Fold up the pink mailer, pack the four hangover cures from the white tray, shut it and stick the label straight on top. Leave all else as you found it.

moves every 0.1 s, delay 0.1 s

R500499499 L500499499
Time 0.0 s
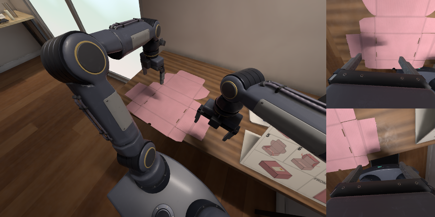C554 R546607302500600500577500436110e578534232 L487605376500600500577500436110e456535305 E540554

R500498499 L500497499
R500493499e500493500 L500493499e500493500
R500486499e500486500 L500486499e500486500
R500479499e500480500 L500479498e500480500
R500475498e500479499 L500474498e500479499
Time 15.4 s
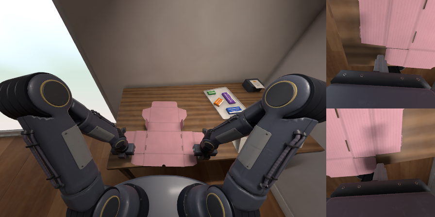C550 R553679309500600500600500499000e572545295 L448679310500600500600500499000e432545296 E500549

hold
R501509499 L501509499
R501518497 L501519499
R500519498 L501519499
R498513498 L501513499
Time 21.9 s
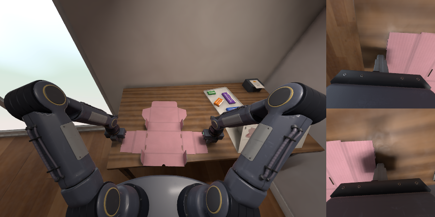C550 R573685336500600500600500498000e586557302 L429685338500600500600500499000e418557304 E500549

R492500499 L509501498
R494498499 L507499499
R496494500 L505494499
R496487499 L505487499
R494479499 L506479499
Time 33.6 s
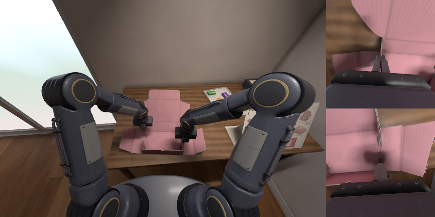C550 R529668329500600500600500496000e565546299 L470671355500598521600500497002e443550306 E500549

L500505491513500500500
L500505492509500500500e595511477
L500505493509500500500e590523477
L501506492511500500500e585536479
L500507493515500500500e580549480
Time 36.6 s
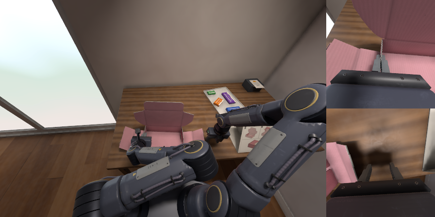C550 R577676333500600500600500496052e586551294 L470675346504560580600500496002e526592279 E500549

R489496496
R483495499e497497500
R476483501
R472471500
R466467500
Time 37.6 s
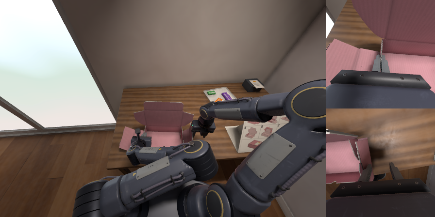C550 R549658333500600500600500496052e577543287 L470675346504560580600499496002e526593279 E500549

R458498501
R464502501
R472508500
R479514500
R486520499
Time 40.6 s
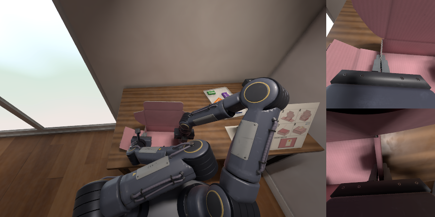C550 R529680334499600500600501496010e572560312 L470675346504560580600499496002e526592279 E500549

R498499500500500500497
hold
R498499500500500500497
R498499499500500500497
R498499499500500500497
R498500499
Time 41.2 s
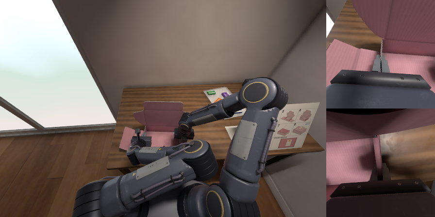C550 R529680334501600500600499496009e571559313 L470675346504560580600499496002e526592279 E500549

R497505499500500501497
R498511499
R498513500500500501504
R498518499
hold
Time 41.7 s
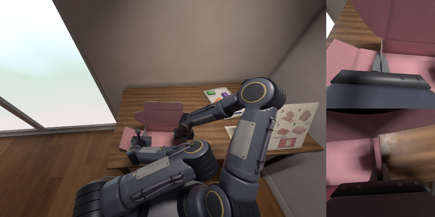C550 R529682335500600500600500496009e571560314 L470676347503560580600500496002e526593280 E500549

hold
R498510499499500501504
R498504499
R498503499
hold
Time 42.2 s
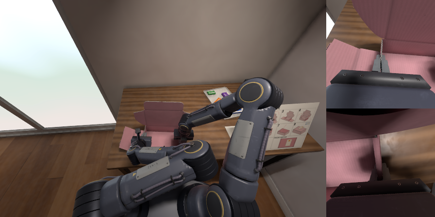C550 R529683334500600500600500496009e570561314 L470675347503560580600500496002e526592279 E500549

hold
L500503501500500500534
hold
hold
hold
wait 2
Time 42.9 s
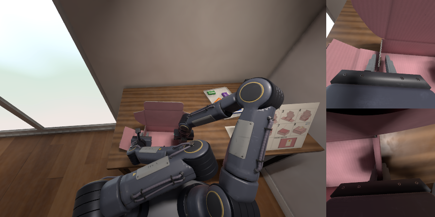C550 R529683334500600500600500496009e570561314 L470676347503560580600500496034e526592279 E500549

L500491494497500500500e497484493
L500473485491500501500e486448481
L495460479486500501506e472422475
R499503499500500500500 L486460478484500501500e457417479
L477469482484500501511e441422490
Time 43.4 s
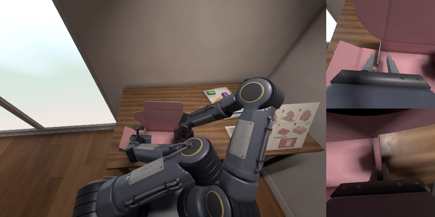C550 R529683334500600500600500496009e570561314 L470666342503569573600500496036e520574273 E500549

L466480488483500501500e424428507
L457488494483500501510e412439518
L454493499484500501500e413455521
L457497503486500501500e443479519
L457499504485500501500e479500524
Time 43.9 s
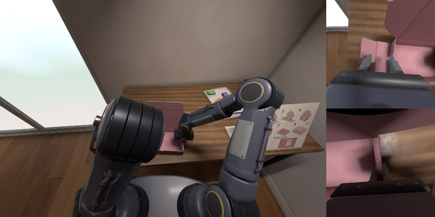C550 R529683334500600500600500496009e570561314 L453656336503587550600499496052e483541276 E500549

L454500503483500502500e502514534
L452502501482500502500e504521543
L451505501482500501500
L458516500482500501500
L473531500482500501500
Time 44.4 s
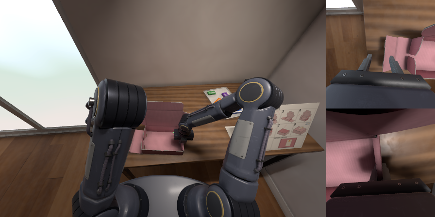C550 R529683334500600500600500496009e570561314 L429657338501597523600500496052e477547294 E500549

L489543499485500501500
L498545499490500500500
L505534499495500500500
L512516499
L520493499
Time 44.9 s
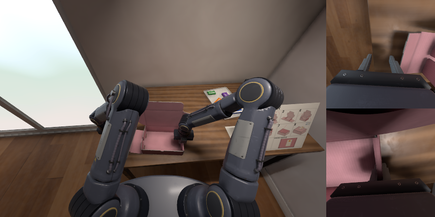C550 R529683334500600501600500496009e570560314 L423676338500600500600500496052e475564314 E500549

L525475498
L530466498500500500500
L535467498
L540471498
L543476497
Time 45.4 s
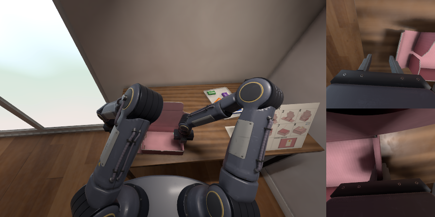C550 R529683334500600500600500496009e570561314 L436665338500600500600500496052e487559303 E500549

L544483497
L546488497
L545494497
L539499498
L531505498
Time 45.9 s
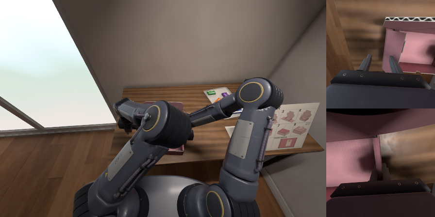C550 R529683334500600500600500496009e570561314 L458657337499600500600501496052e502558286 E500549

L524511498
L517518499
L510523499
L505528499500500500496
L502532499
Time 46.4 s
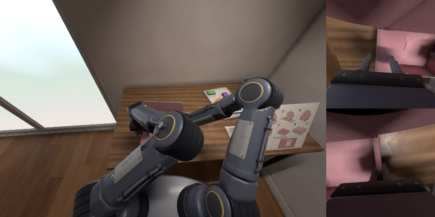C550 R529683334500600500600500496009e570561314 L470665337500600500600500496052e509564284 E500549

L502536499500500500493
L505540499
L503532499
L499515499500500500493
L496502499
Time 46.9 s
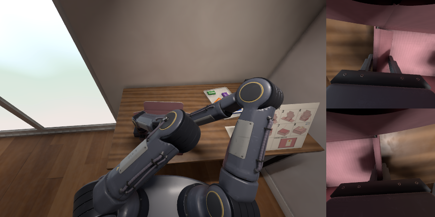C550 R529683334500600500600500496009e570561314 L472681336500600500600500496045e510571291 E500549

L494497499500500500493
L493495500
L493495500500500501493
L494496500
L495497499500500501493
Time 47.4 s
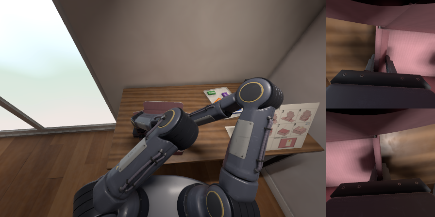C550 R528683334499600500600501496009e570561314 L471681336501600500600499496027e509570292 E500549

hold
L497499499500500501493
hold
L498500499501500501493
hold
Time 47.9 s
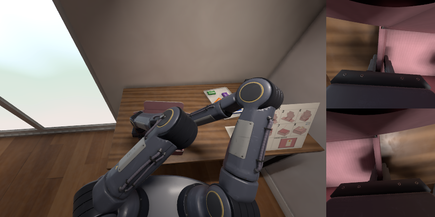C550 R529683334499600500600501496009e570561314 L470680336501600500600499496019e508570293 E500549

L499501499500500501494
L500505500
L500511500500500501495
L500514499
L501517499500500500497
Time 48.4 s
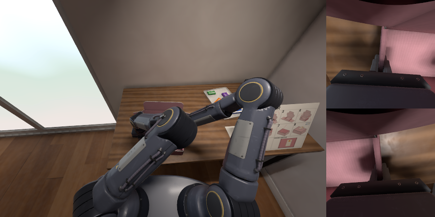C550 R529683334500600501600500496009e570561314 L469682337500600500600500496010e508571294 E500549

L501514499
L501512498499500500497
L501507498
L501503498499500500497
L501502498499500499497
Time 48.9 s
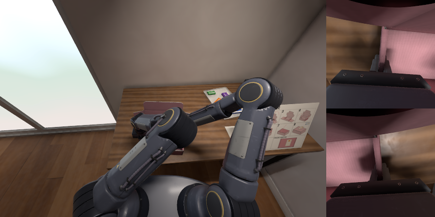C550 R529683335500600501600500496009e570561315 L469683337499600501600501496009e509572294 E500549

hold
L501502498499500500497
hold
hold
R500500498 L501500498
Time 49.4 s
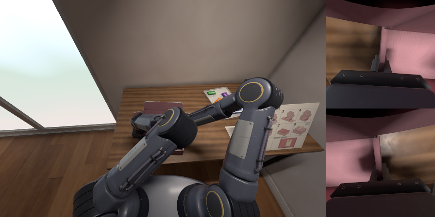C550 R529683334500600500600500496009e570561314 L469683337499600501600501496009e509572294 E500549

R499499498500500500517 L500499498499500499517
L500498499
hold
R499499500 L500499499
hold
